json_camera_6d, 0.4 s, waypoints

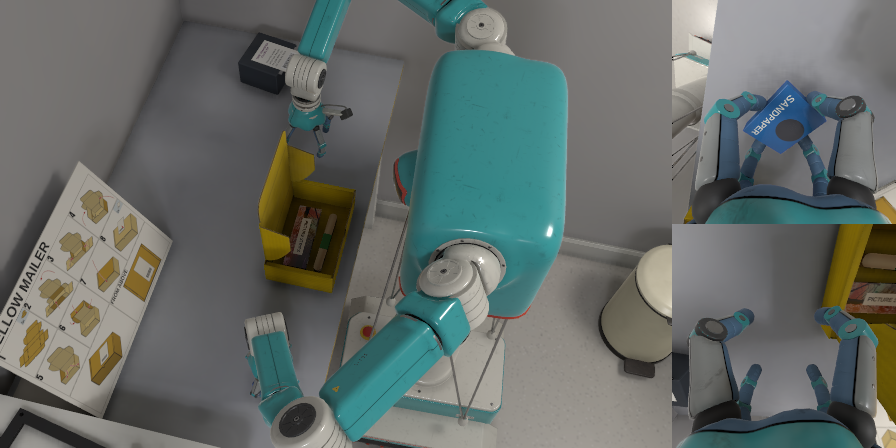R -65 -195 1697, -2 51 86, -82 48 -31, 86, tips 0 -49 123, 50 0 123, 0 50 123, -50 0 123. L -127 304 1495, -2 52 86, -52 72 -45, 65, tips 0 40 123, 34 0 123, 0 -38 122, -31 0 123. Base. Camera 2283, 2 -51 -86
{"right": {"position": [-0.065, -0.195, 1.697], "rotation": [0.570, 0.709, -0.414, -0.821, 0.481, -0.307], "gripper": 0.086, "thumb": [0.000, -0.049, 0.123], "index": [0.050, 0.000, 0.123], "middle": [0.000, 0.050, 0.123], "ring": [-0.050, 0.000, 0.123]}, "left": {"position": [-0.127, 0.304, 1.495], "rotation": [0.853, 0.456, -0.253, -0.521, 0.724, -0.452], "gripper": 0.065, "thumb": [0.000, 0.040, 0.123], "index": [0.034, 0.000, 0.123], "middle": [0.000, -0.038, 0.122], "ring": [-0.031, 0.000, 0.123]}, "base": [0.000, 0.000, 0.000]}

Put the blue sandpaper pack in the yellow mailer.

{"right": {"position": [-0.065, -0.195, 1.697], "rotation": [0.570, 0.710, -0.414, -0.821, 0.481, -0.307], "gripper": 0.086, "thumb": [0.000, -0.049, 0.123], "index": [0.050, 0.000, 0.123], "middle": [0.000, 0.050, 0.123], "ring": [-0.050, 0.000, 0.123]}, "left": {"position": [-0.057, 0.179, 1.518], "rotation": [0.906, 0.389, -0.169, -0.421, 0.777, -0.468], "gripper": 0.051, "thumb": [0.000, 0.032, 0.121], "index": [0.020, 0.000, 0.119], "middle": [0.000, -0.025, 0.120], "ring": [-0.018, 0.000, 0.118]}, "base": [0.000, 0.000, 0.000]}
